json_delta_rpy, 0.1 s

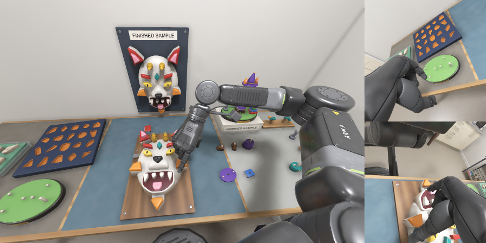R 313 -144 153, 1 1 -100, -59 81 0, 71, tips 15 -12 123, 15 104 124, 6 43 74, -10 41 65, -22 39 59. L 273 419 225, 0 0 -100, -100 0 0, 24, tips 15 -20 124, 15 -74 125, 6 -44 74, -10 -40 66, -21 -39 59. Base. Camera 89 -29 549, 69 -27 -68, -35 -94 1

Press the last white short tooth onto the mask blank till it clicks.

{"right": {"position": {"x": -2.7, "y": -23.9, "z": 7.2}}}
